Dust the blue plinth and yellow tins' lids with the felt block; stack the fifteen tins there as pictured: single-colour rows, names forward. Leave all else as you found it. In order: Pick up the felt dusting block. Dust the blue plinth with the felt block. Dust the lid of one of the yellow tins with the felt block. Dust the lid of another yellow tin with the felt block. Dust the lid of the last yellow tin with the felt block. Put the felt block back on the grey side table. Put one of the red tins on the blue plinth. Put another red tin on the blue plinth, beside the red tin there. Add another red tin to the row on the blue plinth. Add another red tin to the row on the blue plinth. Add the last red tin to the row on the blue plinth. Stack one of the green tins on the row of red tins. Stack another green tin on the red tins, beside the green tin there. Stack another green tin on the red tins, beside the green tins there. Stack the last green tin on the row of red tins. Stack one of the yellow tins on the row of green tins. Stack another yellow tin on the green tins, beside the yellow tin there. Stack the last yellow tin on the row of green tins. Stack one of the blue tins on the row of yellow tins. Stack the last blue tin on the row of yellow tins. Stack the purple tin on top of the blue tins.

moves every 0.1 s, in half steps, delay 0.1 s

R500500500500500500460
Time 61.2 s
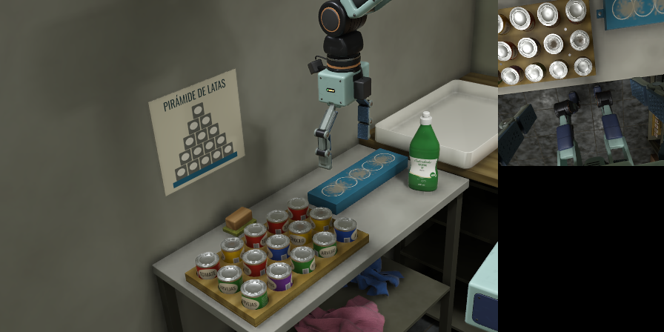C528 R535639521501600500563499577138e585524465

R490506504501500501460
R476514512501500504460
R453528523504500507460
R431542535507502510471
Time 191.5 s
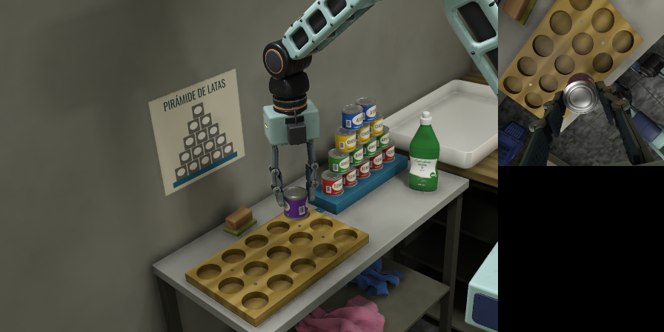C528 R510650510499600499599501514049e560533457

R557450601501536499500
R558446602501536499500
R557448601500536500500
R557452601500536500500
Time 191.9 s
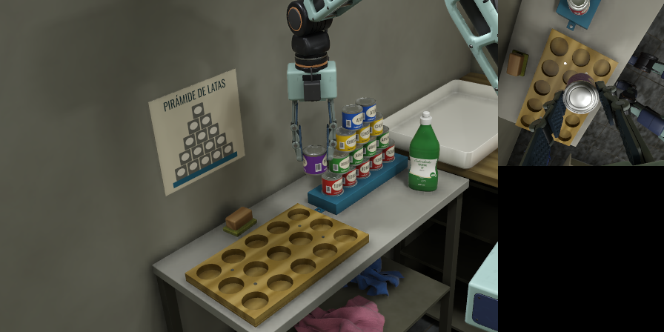C528 R522639532500600499599500487049e563532464

R557454603501536499500
R557458603501536499500e487526551
R558462605501538499500
R561470608500538500500
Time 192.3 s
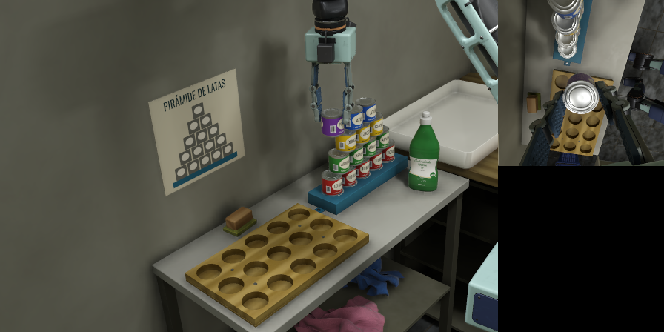C528 R534629554500600499592500460049e562537475

R562478609501536501500
R559488604503534500500
R553496591503532500500
R538502566501522499500
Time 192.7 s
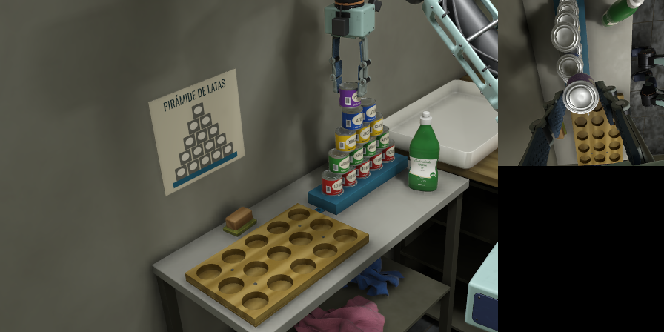C528 R547623577500600499577499436049e563546492

R524504543501514499500
R509504521
R503502506501502501500
hold
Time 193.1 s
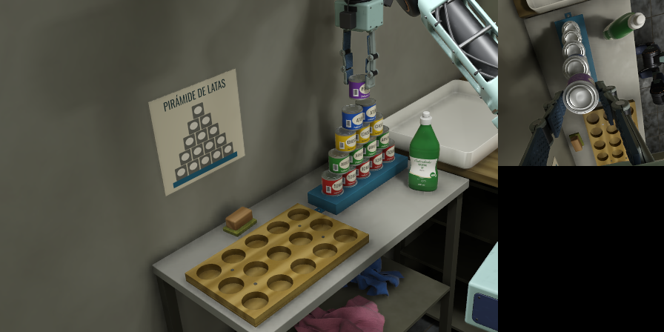C528 R553624588500600499569499427049e565553501

R499498499
hold
hold
R500512500
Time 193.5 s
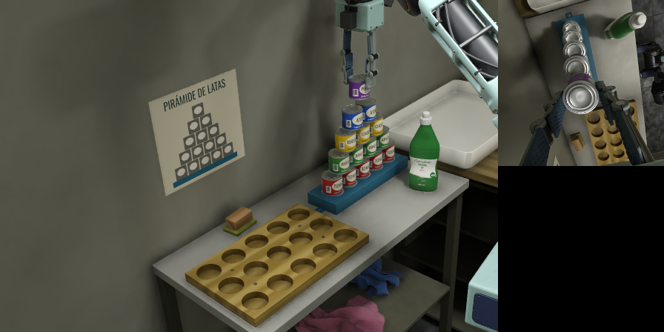C528 R553624588500600500569500427049e565552501

R500524500
R499526501500500497500
R500520500
R500512500
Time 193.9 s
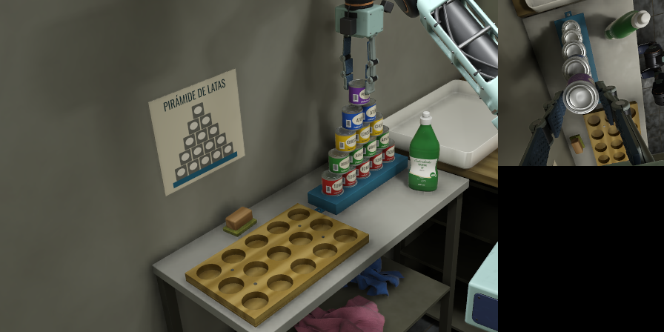C528 R553628588500600500569500427049e564553501

R501508501
hold
hold
R501502499500500500517
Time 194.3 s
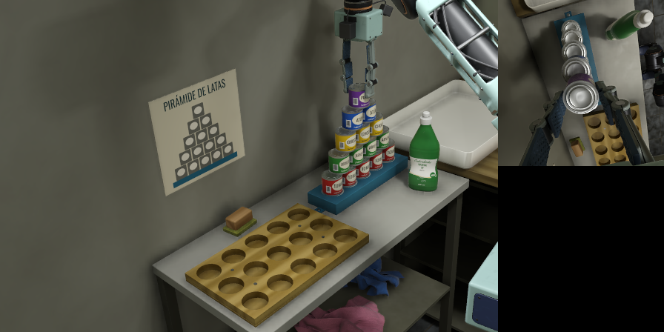C528 R553630588501600500569500427049e563554501

R501500499
hold
hold
hold
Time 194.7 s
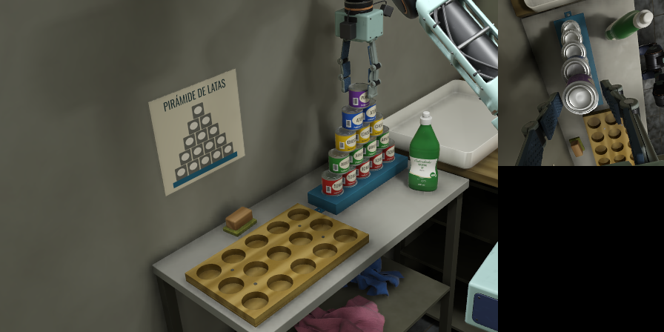C528 R553630588500600500569500427066e563553501

hold
hold
R500480500
R500458500
R500444497
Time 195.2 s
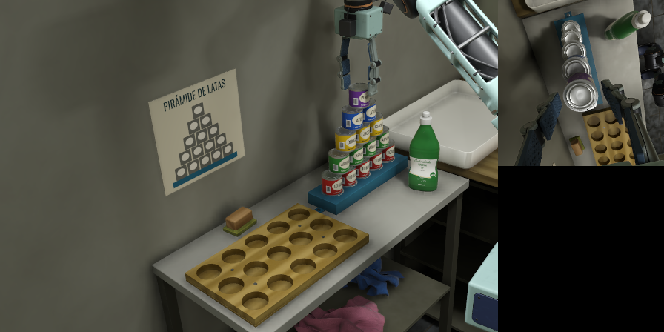C528 R553627588501600500569500427066e564553501

R500444489
R503456456
R506472422e496440424
R510486394
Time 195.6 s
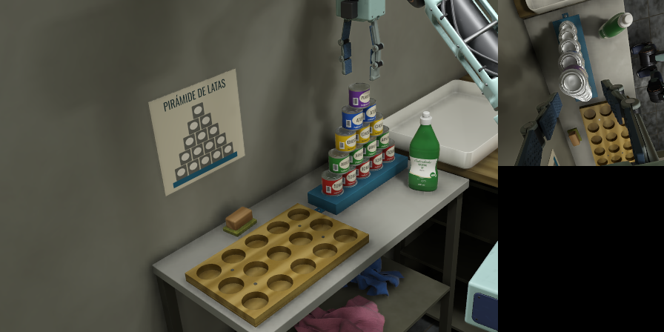C528 R554617581500600500569500427066e565548497

R510498380
R512504381
R511506393
R509504422499502499500
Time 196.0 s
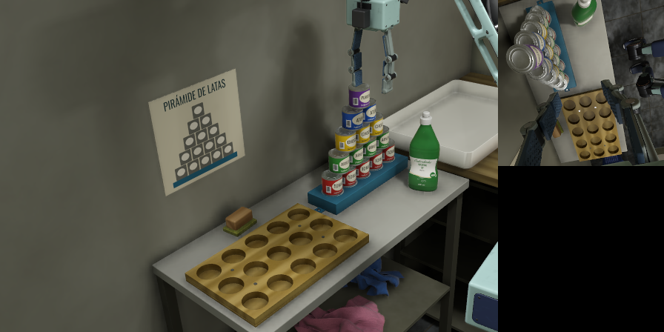C528 R556616556500600501569501428066e570532474

R504504449
R502502476
hold
hold
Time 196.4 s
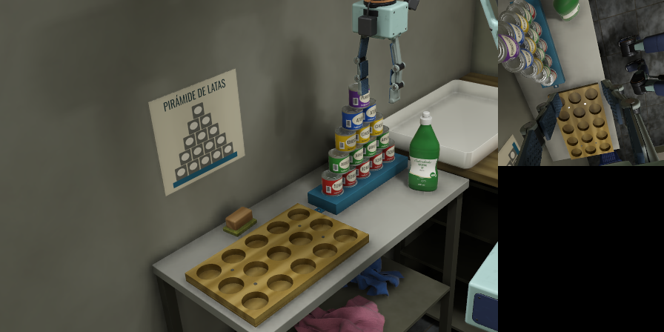C528 R557617547500600501568500427066e577527464

hold
R500500500
hold
hold
